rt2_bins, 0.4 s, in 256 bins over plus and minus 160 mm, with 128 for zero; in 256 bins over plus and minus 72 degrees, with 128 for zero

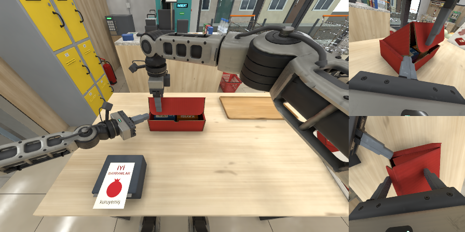R 505 60 140, 0 0 -100, 100 1 0, 87. L 465 120 90, 65 -73 -22, -75 -66 -1, 0. Base. Head 0 45. Camera 119 0 439, 71 0 -71, 0 -100 0

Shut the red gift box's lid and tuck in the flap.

0 133 129 117 128 128 128 56 128 128 128 128 128 128 254 128 128 128 128 128
